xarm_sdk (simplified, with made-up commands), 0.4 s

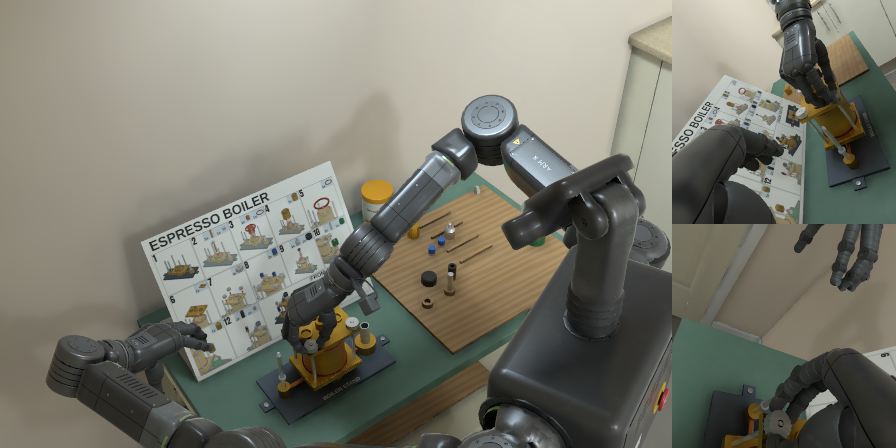R 475 -4 152, 2 2 -100, 70 72 3, 15, tips 13 33 123, 24 64 125, 6 62 124, -10 42 56, -22 42 51. L 596 195 208, -4 -28 -96, 10 95 -28, 96, tips 15 12 123, 21 -106 124, 4 -106 125, -13 -107 122, -28 -104 102. Base. Camera -147 727 1281, 45 -60 -66, -83 -56 -6
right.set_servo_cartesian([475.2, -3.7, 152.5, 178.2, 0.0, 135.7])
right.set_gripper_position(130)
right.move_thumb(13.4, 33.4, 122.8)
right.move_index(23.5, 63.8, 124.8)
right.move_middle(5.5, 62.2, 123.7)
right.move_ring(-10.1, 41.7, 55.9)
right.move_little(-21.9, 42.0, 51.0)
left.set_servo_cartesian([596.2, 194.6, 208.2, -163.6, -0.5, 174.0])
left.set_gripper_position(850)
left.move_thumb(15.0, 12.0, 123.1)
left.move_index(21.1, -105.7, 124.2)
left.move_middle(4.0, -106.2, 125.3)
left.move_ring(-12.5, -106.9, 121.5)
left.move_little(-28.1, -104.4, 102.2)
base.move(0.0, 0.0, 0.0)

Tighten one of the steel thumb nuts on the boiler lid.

right.set_servo_cartesian([476.3, -3.2, 153.4, 177.8, 0.0, 107.5])
right.set_gripper_position(1)
right.move_thumb(20.5, 68.5, 103.8)
right.move_index(20.4, 43.5, 115.7)
right.move_middle(5.3, 46.2, 115.7)
right.move_ring(-10.2, 43.6, 55.1)
right.move_little(-21.7, 42.4, 50.6)
left.set_servo_cartesian([596.2, 194.9, 208.3, -163.5, -0.5, 174.0])
